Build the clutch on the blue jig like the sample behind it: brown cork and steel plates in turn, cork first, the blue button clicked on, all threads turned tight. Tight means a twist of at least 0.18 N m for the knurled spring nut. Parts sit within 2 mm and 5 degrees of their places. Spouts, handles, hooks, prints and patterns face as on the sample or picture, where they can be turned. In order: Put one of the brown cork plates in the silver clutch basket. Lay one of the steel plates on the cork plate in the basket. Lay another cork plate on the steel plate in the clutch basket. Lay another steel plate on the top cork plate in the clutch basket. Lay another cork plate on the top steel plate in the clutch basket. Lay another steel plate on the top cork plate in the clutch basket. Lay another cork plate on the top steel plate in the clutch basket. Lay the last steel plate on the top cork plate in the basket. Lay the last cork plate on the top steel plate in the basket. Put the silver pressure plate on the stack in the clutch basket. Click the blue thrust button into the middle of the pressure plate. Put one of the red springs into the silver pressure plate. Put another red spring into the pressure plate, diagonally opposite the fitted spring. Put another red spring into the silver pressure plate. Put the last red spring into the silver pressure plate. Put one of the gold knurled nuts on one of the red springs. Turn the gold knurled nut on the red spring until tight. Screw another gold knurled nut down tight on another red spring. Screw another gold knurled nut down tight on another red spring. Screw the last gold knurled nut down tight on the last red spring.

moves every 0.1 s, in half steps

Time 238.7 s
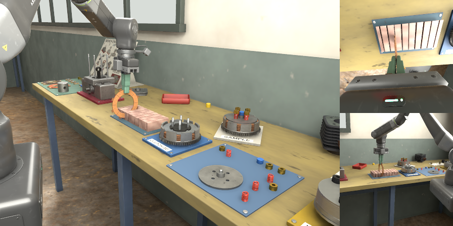C518 R462562500496600497562500422002e429447435

R475496477
hold
hold
R475496477494500505500
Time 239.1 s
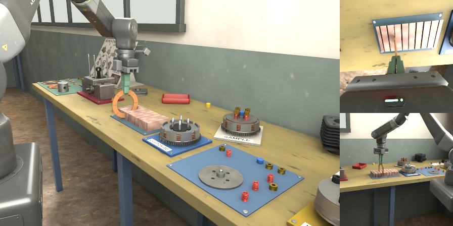C518 R461562500496600498562500422002e429447434

hold
hold
R475496477494500505500
hold
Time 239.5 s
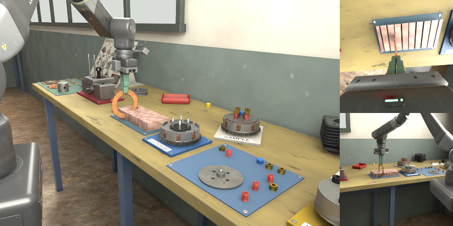C518 R461562500498600499562500422002e428446434

R477496480493500508500
hold
R477496480493500508500
R477496480495500507500
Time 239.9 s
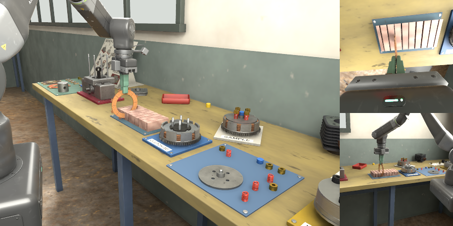C518 R461562500498600499562500422002e428446434

hold
hold
R478498480494500505500
hold
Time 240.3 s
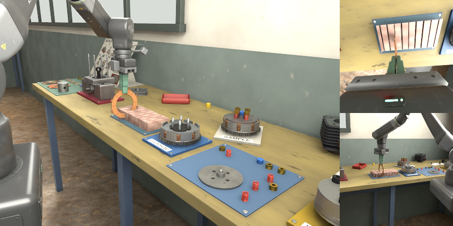C518 R460562499499600500562500422002e428445433

R477498480
hold
R478498480495500507500
R479498481
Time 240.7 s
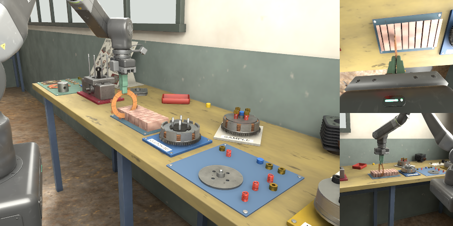C518 R460562499500600501562501422002e427445433

R479498481493500508500
hold
hold
R477498480496500504500
R473500478498500501500
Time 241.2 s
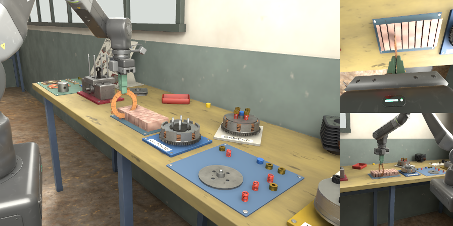C518 R459562499501600502562500422002e427445432

R473500478498500501500
R476500479497500504500
R477500480496500504500
R477500480496500504500
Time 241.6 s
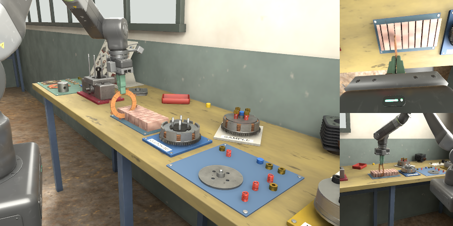C518 R459562498505600504562500422002e425443431

R477500480496500504500
R477500480496500504500
R477500480496500504500
R477500480497500504500
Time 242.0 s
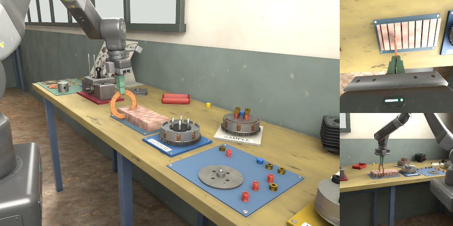C518 R458562498506600505562500422002e424442431

R477500480497500504500
R477502480496500504500
R477502480496500504500
R477502480497500504500
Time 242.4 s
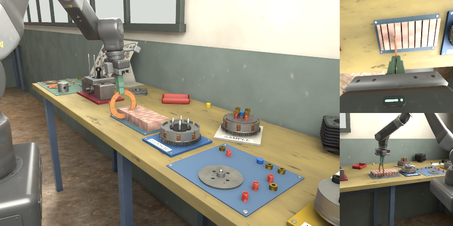C518 R458562497509599508562500422002e424442430

R476502479497500504500
R477502480497500504500
R477502480496500504500
R477502480496500504500
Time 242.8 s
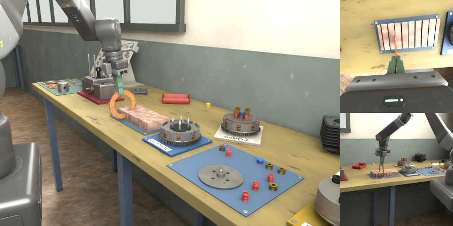C518 R457563497511599509562500422002e423441429

R476502479497500504500
R476502479497500504500
hold
hold
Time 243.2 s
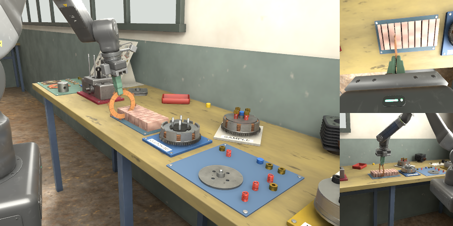C518 R457563496513598511562501422002e422440428

hold
hold
R478502480495500503500
R475504477499500498500
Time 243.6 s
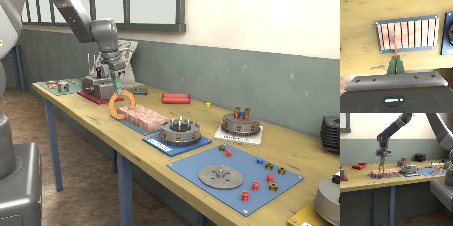C518 R456563496515598512562500422002e421440428

R473506478500500500500
R476504479498500501500
R477504480497500504500
R477504480497500504500
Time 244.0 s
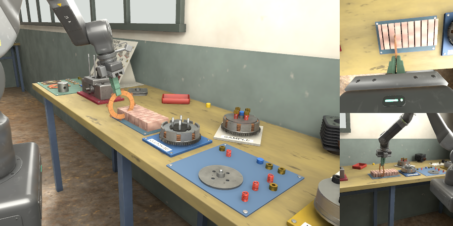C518 R455563495519597516562500422002e420439427

R478504480497500504500
R478506478497500504500
R476506479496500502500
hold
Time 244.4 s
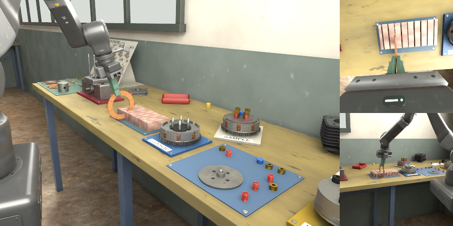C518 R454563495522596518562500422002e419438427

R478506480496500504500
R478506480497500504500
R476506479497500504500
R477506480497500504500
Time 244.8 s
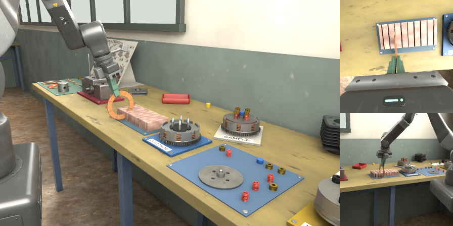C518 R454564494524595519562500422002e418438426

R478506480497500504500
R478506480
R478506480497500504500
R476506479496500502500
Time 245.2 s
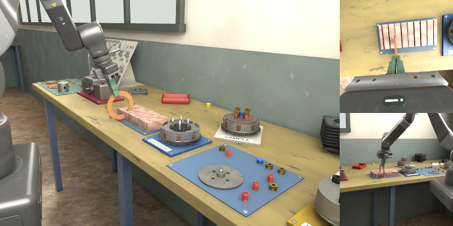C518 R454564494525595521562500422002e417438426

R476506479496500502500
R476506479497500504500
hold
R478506480
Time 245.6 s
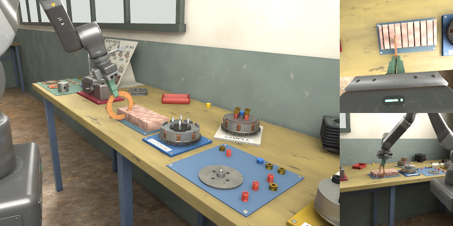C518 R453564494527594522562500422002e417437426

hold
hold
R489502488500500500500
R496500493503500496500
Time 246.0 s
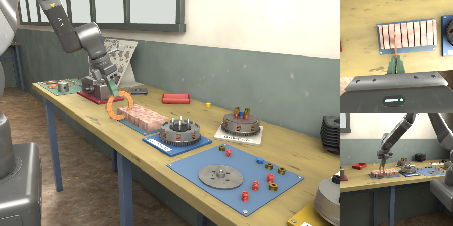C518 R453564494528593523562500422002e417438426

R498498496503500496500
R498498496501500497510
R496498497501500497509
hold
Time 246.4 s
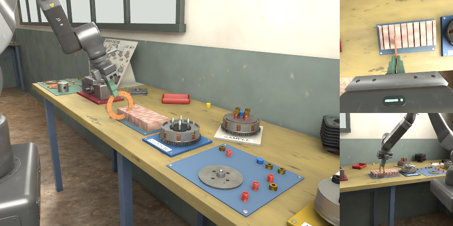C518 R453564494529593523562500422008e417438426

hold
R502498499500500500500
R504498500496500504500
R507496501492500511500
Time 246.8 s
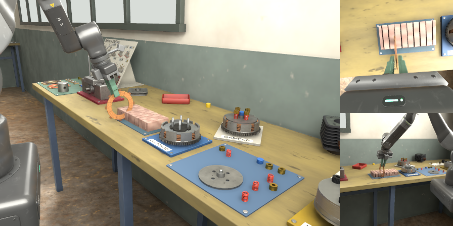C518 R454564494527594521562499422011e417438426

R508496503487500518500
R509494504481500525500
R508494507477500530500
R508494507478500531500
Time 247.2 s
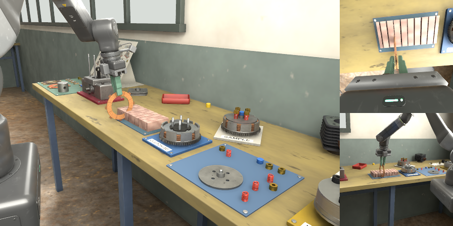C518 R456563496509599507562500421011e422441429

R508496507478500531500
R510496506477500530500
R510500506477500530500
R509504504477500530500
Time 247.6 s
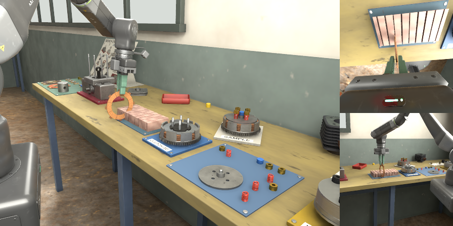C518 R458563498487599490562500422011e430448436

R511506504477500530500
R511504504478500527500
R506502504484500522500
R503502501489500514500
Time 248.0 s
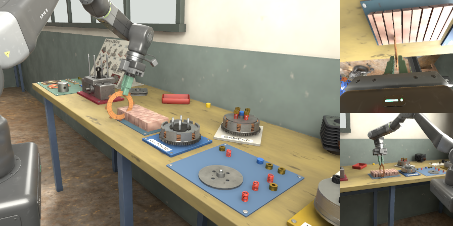C518 R460564499469592476562500422011e438460443

R502500499495500507500
hold
R499498498500500500500
R499498498500500500489
R499498498
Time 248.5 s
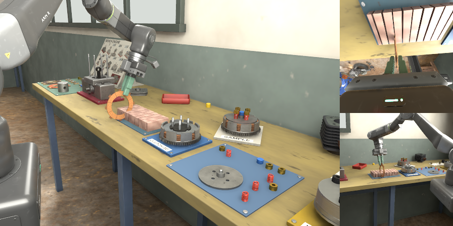C518 R460564499467591474562500422011e439463445

hold
hold
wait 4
R491496491500500500500
R484494486498500501500
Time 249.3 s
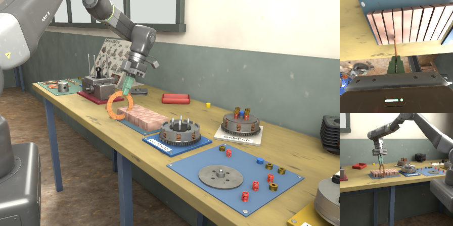C518 R460564499467591474562500422002e439462444

R479494481
R476492479497500504500
hold
R478492478
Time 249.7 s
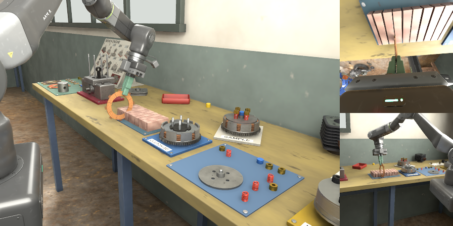C518 R460564499468591475562501421002e438460443

hold
R476492479
R476492479496500504500
hold
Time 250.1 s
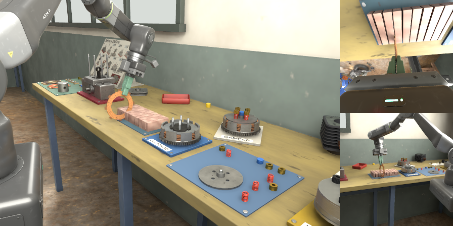C518 R460564499469592476562501421002e438459443

R476492479496498504500
hold
hold
R475492477494500505500
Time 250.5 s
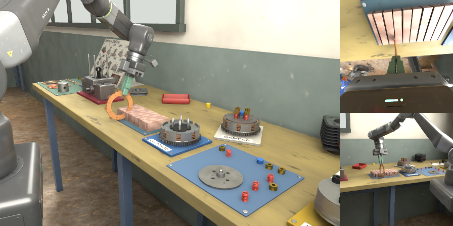C518 R459564499470592477562501422002e437459442

hold
hold
R475492477494498505500
hold
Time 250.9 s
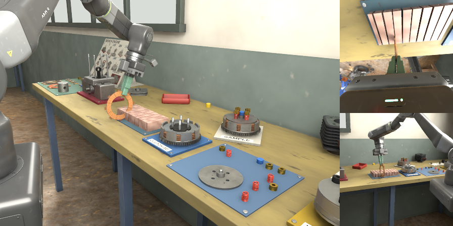C518 R459564499471593477562500422002e437458442

R473492478494500505500
hold
hold
hold
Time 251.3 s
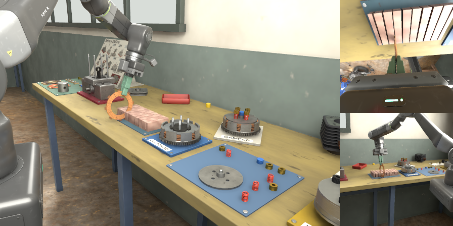C518 R459564498471593478562500421002e436458442

hold
hold
R475492477495500507500
hold
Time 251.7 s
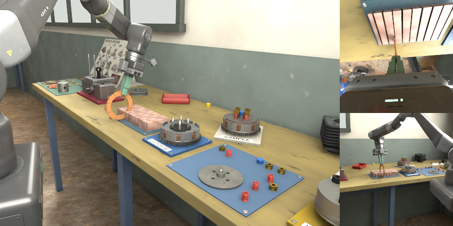C518 R459564498472593478562501421002e436457441

hold
R473492478494498505500
hold
hold
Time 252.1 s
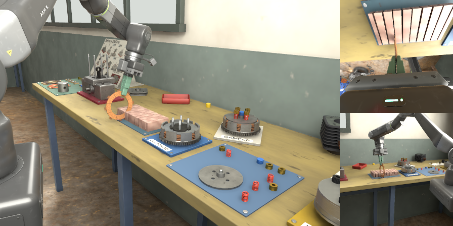C518 R459564498473594479562500422002e436457441

hold
hold
R475492477494500505500
hold
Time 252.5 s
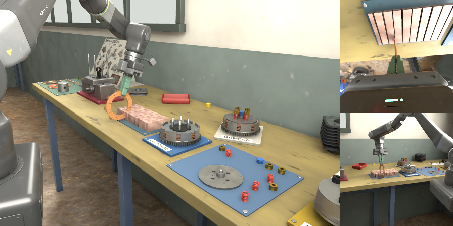C518 R459564498473594479562500422002e436456441

hold
R473492478
hold
R473492478495500507500
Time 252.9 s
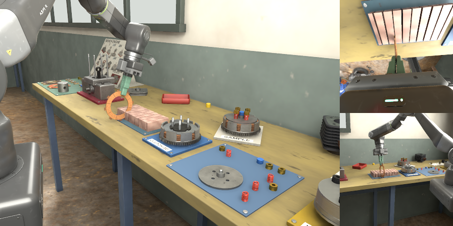C518 R459564498474594480562500422002e435456441

hold
hold
hold
hold
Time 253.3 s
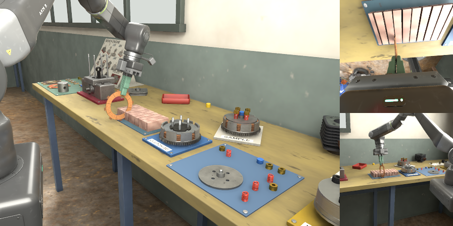C518 R459564498474595480562501421002e435455440

hold
R476492479492500506500
hold
hold
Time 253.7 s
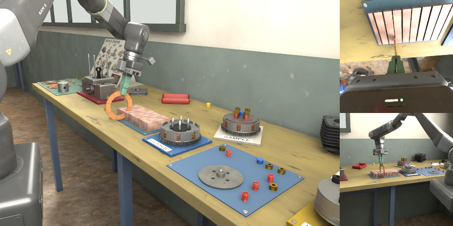C518 R458564498475595480562500421002e435455440

R475492477495500507500
hold
hold
hold
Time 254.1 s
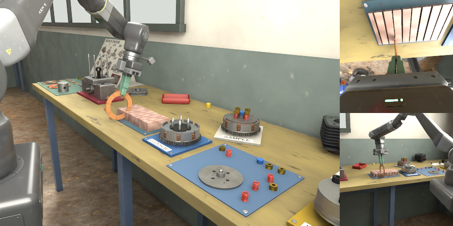C518 R458564498475595481562501421002e435455440

hold
hold
R476492479492500506500
hold
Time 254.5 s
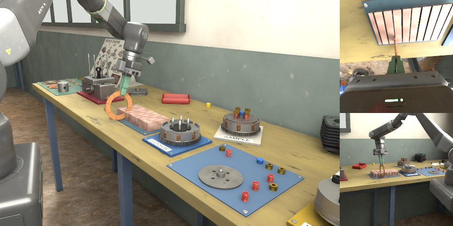C518 R458564498476595481562500421002e434455440

R476492479
R475494477495500507500
hold
hold
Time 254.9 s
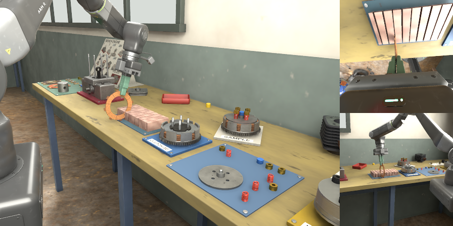C518 R458564498476595482562501421002e434454439

hold
hold
R475494477492500506500
hold
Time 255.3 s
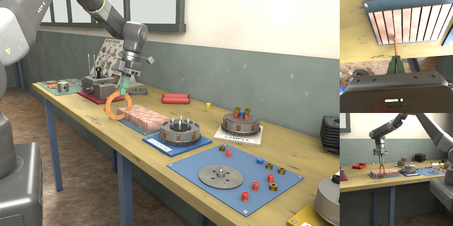C518 R458564498476596482562501421002e434454439

hold
hold
R476492479495500507500
hold
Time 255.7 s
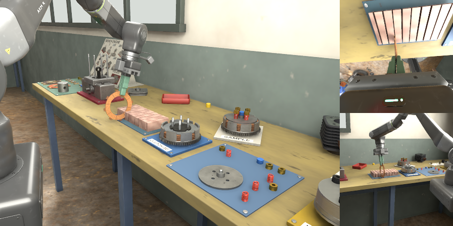C518 R458564497477596483562501421002e434453439

hold
R476492479
R476492479492500506500
hold
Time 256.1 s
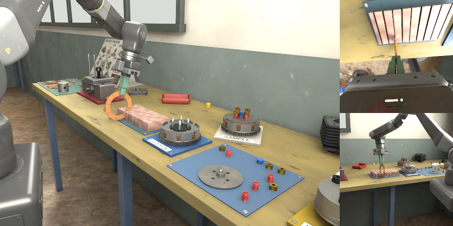C518 R458564497477596483562501421002e434453439

hold
R476494479495500507500
hold
R476494479
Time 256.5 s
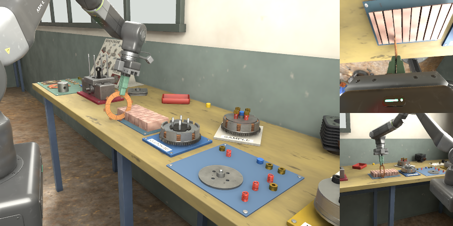C518 R458564497478596483562501421002e433453439

hold
R476494479
R476494479492500506500
hold
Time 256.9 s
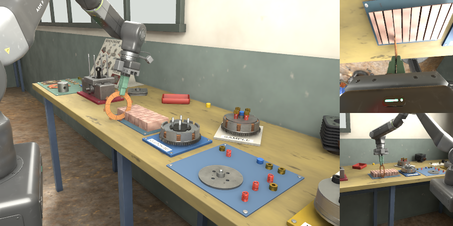C518 R458564497478596483562501421002e433453439

hold
R476494479495500507500
hold
R476494479
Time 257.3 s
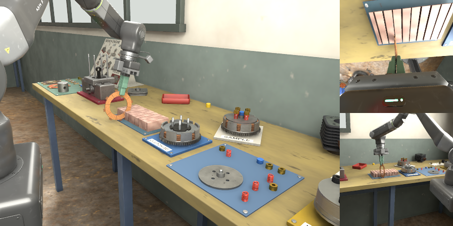C518 R457564497478596484562501421002e433452438

hold
hold
R476494479
hold
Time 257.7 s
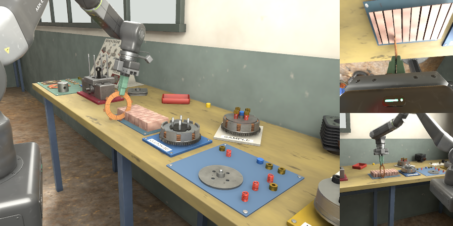C518 R457564497479596484562501421002e433452438

hold
R476494479
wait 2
R476494479
R476494479493500508500
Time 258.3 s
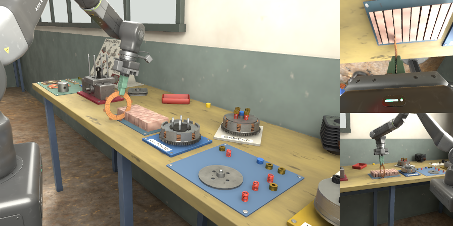C518 R457564497479597485562501421002e433452438

hold
R475494477
hold
hold
